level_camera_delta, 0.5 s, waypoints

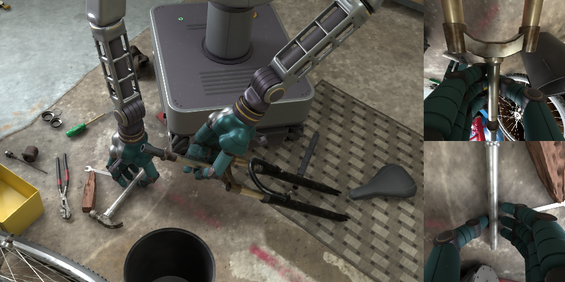R -181 1373 973, 0 100 0, -87 0 49, 30, tips 0 -31 232, 37 28 235, 0 28 235, -37 28 234. L 43 1116 827, -47 86 -19, 19 -11 -98, 0, tips 0 12 231, 37 -5 233, 0 -11 235, -37 -4 234. Camera 1402, 5 76 65, 100 -7 0

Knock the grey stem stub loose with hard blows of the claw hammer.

R496503494499500501493t500504501i500495500m500495500r500497501 L501496500500500500500t500483492i500506497m500511495r500509495
